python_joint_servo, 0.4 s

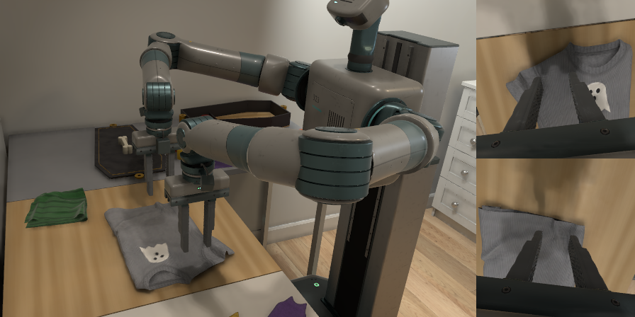R joints 101 34 -101 114 -84 83 -14, 544 -136 828, 1 -1 -100, -100 -4 0, 42. L joints 105 33 -107 116 -82 77 -8, 530 131 828, 0 0 -100, 100 4 0, 42. Torso joints 554. Base. Camera 804 915 1423, -38 -82 -42, -92 40 6
right.servo_j([1.755, 0.597, -1.759, 1.981, -1.475, 1.440, -0.247])
right.gripper.move(0.042)
left.servo_j([1.835, 0.582, -1.859, 2.020, -1.436, 1.351, -0.140])
left.gripper.move(0.042)
torso.move(0.554)
base.move(0.000, 0.000, 0.000)

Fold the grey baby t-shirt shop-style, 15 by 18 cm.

right.servo_j([1.699, 0.599, -1.797, 1.986, -1.543, 1.385, -0.238])
left.servo_j([1.774, 0.589, -1.892, 2.030, -1.513, 1.312, -0.125])
